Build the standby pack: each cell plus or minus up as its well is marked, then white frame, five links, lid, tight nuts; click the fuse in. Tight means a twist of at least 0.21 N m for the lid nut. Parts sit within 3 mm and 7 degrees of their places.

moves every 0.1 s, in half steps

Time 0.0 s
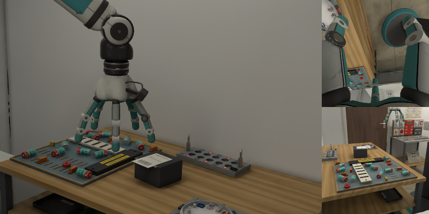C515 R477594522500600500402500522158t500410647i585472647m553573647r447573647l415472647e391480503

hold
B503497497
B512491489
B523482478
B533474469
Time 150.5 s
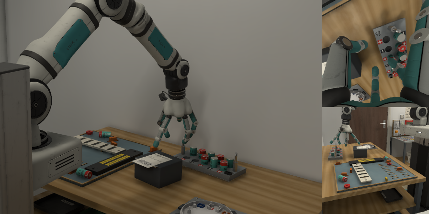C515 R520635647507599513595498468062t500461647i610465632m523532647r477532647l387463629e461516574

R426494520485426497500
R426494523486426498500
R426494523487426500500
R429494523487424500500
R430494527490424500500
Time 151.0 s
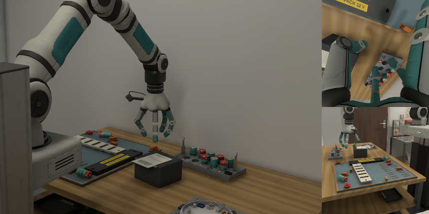C515 R499634653503600504592496539062t500461647i610465632m523532647r477532647l387463629e453514578

R435496534492426499500
R441498542493426495500
R446500551495424491500
R449502555496424488500
R455502559496426485500
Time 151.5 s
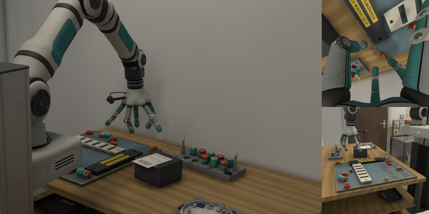C515 R484634667509600501543495590062t500461647i610465632m523532647r477532647l387463629e445517585

R457502562495426484500
R456502563495426484500
R456502563492428483500
R457502562489428483500
R457502562488428482500
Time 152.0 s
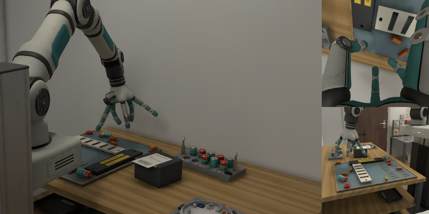C515 R472635685523597504473502596062t500461647i610465632m523532647r477532647l387463629e437524594

R456502560485428481500
R456502560482428481500
R457502562482430481500
R457502562479430481500
R457502562477430480500
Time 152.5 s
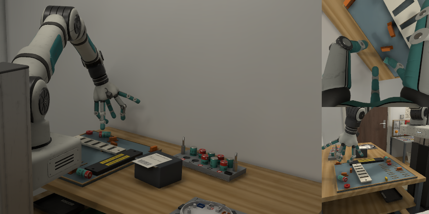C515 R460636703537593507421527555062t500461647i610465632m523532647r477532647l387463629e428537604

R457506562475432479500
R456514560474434480500
R459526555475440481500
R476542534484462487500
R493548511495484494500
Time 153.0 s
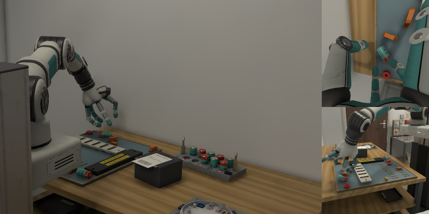C515 R451644717547588509412547505062t500461647i610465632m523532647r477532647l387463629e420560612

R502530499
hold
hold
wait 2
R502498496
R503498495
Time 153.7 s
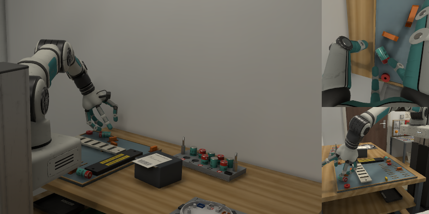C515 R451647717547588509412547505062t500461647i610465632m523532647r477532647l387463629e420563613

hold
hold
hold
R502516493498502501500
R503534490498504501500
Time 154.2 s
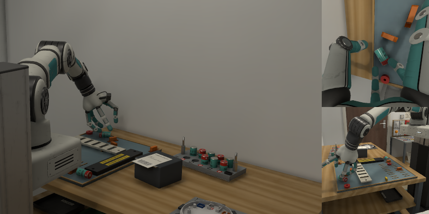C515 R452650716547588508412547505062t500461647i610465632m523532647r477532647l387463629e420564613

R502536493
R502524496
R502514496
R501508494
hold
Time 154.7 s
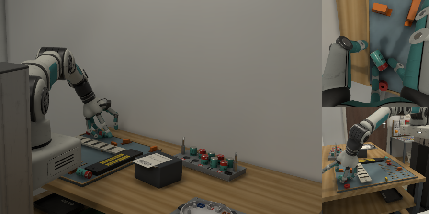C515 R452656716547588508412547506062t500461647i610465632m523532647r477532647l387463629e421569613

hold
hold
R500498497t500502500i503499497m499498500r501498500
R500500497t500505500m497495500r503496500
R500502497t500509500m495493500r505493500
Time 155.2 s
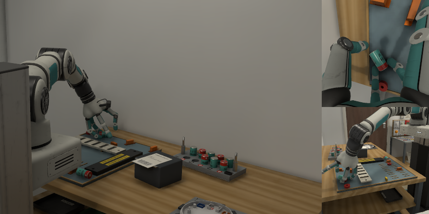C515 R452656716547588508412547506056t500464647i610465632m522529647r478529647l387463629e420569613

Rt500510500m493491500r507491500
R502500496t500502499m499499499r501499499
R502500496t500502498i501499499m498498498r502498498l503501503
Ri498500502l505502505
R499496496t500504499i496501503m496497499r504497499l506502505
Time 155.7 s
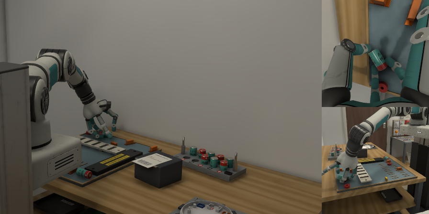C515 R452657716547588508412547506045t500471645i609464633m519525646r480525646l390464632e420570613

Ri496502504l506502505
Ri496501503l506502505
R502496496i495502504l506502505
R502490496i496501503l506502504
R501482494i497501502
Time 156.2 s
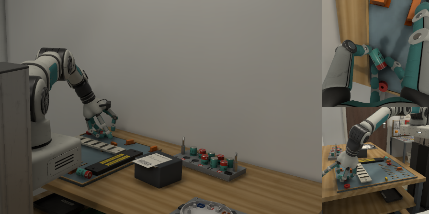C515 R452655716547588508412547506042t500474645i603467638m519523646r481524646l399467639e420569613

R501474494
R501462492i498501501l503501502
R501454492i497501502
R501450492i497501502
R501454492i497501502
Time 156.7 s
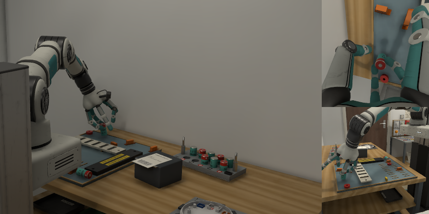C515 R452645715547588508412547506042t500474645i599468640m519523646r481524646l403469641e420560612

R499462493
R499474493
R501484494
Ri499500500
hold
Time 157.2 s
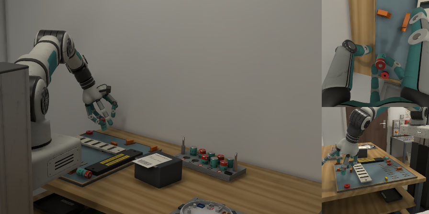C515 R452641714547588508412547506042t500474645i597469641m519523646r481524646l403469641e420555611

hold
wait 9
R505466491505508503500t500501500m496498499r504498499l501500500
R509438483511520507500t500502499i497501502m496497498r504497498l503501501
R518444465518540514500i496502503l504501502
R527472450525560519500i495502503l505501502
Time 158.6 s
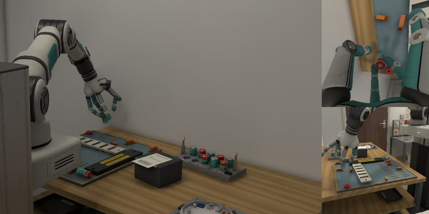C515 R453632711544590508412541524039t500475644i595469642m519522646r481522646l406469642e422545608

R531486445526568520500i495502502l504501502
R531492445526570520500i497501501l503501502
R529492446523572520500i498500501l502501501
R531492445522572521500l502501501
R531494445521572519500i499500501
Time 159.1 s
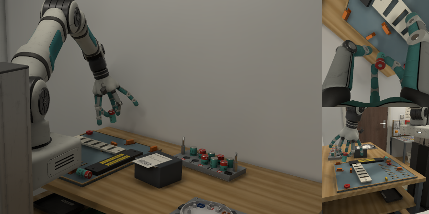C515 R461630696530595505444513582039t500476644i590471645m519522645r481522646l410471645e429530600

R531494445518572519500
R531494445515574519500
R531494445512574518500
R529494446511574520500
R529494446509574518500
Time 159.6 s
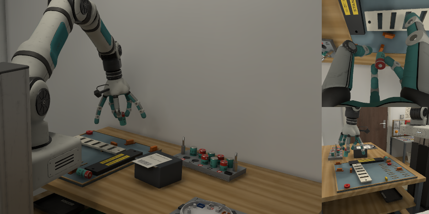C515 R469629682516599503511495599039t500476644i589471645m519522645r481522645l411471645e436521592

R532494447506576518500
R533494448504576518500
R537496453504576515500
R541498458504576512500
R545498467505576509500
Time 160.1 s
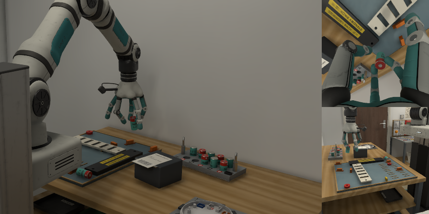C515 R478629669502600502575497566039t500476644i589471645m519522645r481522645l411471645e443516585

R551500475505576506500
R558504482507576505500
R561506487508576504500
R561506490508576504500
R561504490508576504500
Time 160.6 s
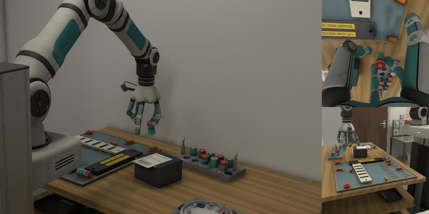C515 R493631665500600507600500499039t500476644i589471645m519522645r481522645l411471645e451517583

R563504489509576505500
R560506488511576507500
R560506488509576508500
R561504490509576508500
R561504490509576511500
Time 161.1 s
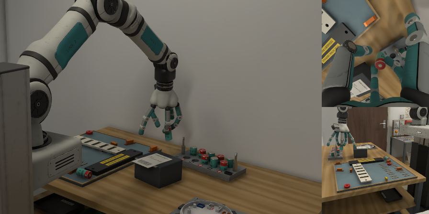C515 R510633663501599515573509432039t500476644i589471645m519522645r481522645l411471645e458520581

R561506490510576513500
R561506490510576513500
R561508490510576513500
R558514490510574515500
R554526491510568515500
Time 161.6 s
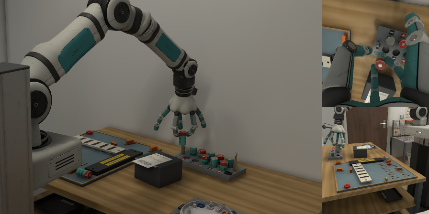C515 R527636661502597523508523403039t500476644i589471645m519522645r481522645l411471645e467526580

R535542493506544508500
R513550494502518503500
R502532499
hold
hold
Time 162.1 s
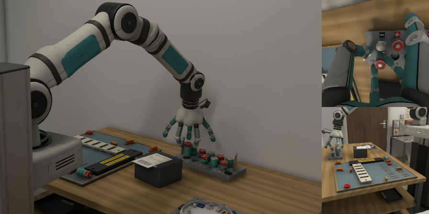C515 R532645661502597525487525404039t500476644i589471645m519522645r481522645l411471645e471532581

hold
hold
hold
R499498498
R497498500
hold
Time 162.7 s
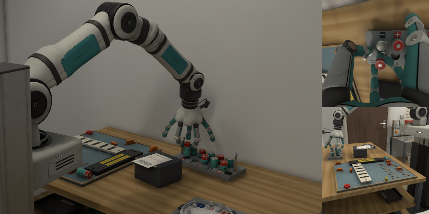C515 R532645661502597525487525404039t500476644i589471645m519522645r481522645l411471645e471531581

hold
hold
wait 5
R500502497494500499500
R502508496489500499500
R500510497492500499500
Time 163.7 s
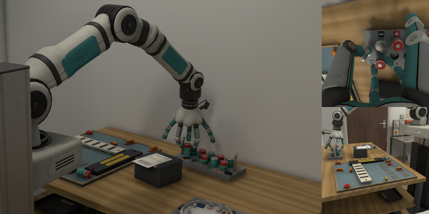C515 R532646661503598520487520403039t500476644i589471645m519522645r481522645l411471645e471533582

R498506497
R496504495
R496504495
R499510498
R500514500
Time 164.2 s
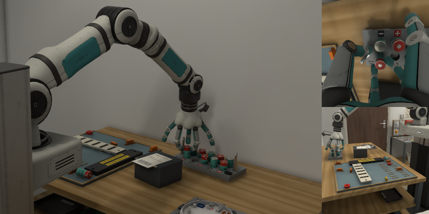C515 R532649661503598520487520403039t500476644i589471645m519522645r481522645l411471645e471535583

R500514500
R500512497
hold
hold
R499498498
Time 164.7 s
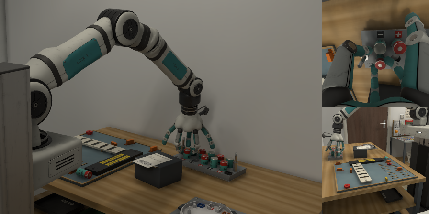C515 R532651661503598520487520403039t500476644i589471645m519522645r481522645l411471645e472536583

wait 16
R499500498t500497501i505499497m497501500r502501500l495498498
Rt500491502i513496492m501506501r499506501l485495491
R499496498t500486503i521493486m503509501r497509501l483494489
Rm504509501r496509501l482494487
R499490496i512496491m503508501r497507501
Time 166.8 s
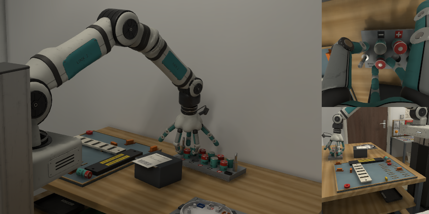C515 R532651661503598520487520403056t500463647i608465634m521529646r479529646l394465635e472536584

R500460497m502503500r498503500l493498494
R496430495499494498500
R479424486496470495500i502499498
R459436477493446491500
R448460470491432489500
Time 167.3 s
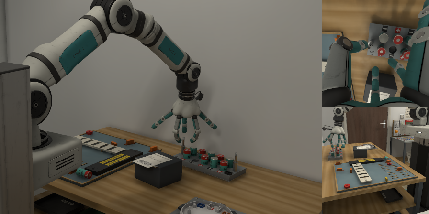C515 R527637658503598518509517402062t500461647i612463630m523532647r477532646l387463629e467525579

R445480469491426489500i501500499
R447490468491424492500
R447492468491424492500
R444494468491426492500
R444492468492426493500
